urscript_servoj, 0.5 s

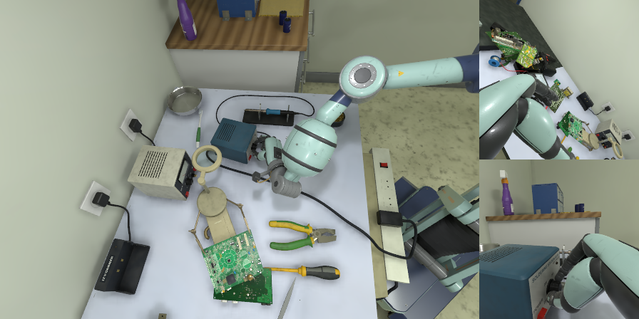R joints 73 52 -110 69 -138 107 0, 483 -634 50, 14 -71 -69, -77 -52 38, 8, tips 16 30 124, 15 63 125, 7 44 64, -10 42 56. L joints 48 36 -27 120 64 -66 98, 544 55 363, 1 -96 -29, -96 -9 28, 96, tips 15 12 123, 21 -106 124, 4 -106 125, -13 -107 122. Torso joints 356. Camera 717 -281 734, -20 -44 -87, -81 58 -10
servoj([1.2658, 0.9125, -1.9234, 1.1986, -2.4113, 1.8672, 0.0020]) # right
rq_move(234) # right
set_thumb([0.016, 0.030, 0.124]) # right
set_index([0.015, 0.063, 0.125]) # right
set_middle([0.007, 0.044, 0.064]) # right
set_ring([-0.010, 0.042, 0.056]) # right
servoj([0.8328, 0.6298, -0.4796, 2.0924, 1.1220, -1.1522, 1.7089]) # left
rq_move(0) # left
set_thumb([0.015, 0.012, 0.123]) # left
set_index([0.021, -0.106, 0.124]) # left
set_middle([0.004, -0.106, 0.125]) # left
set_ring([-0.013, -0.107, 0.122]) # left
set_torso([0.356])

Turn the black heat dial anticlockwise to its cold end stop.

servoj([1.2614, 0.9064, -1.9271, 1.1849, -2.4129, 1.8631, -0.0031]) # right
rq_move(216) # right
set_thumb([0.016, 0.025, 0.124]) # right
set_index([0.015, 0.069, 0.126]) # right
set_middle([0.007, 0.044, 0.066]) # right
set_ring([-0.010, 0.042, 0.058]) # right
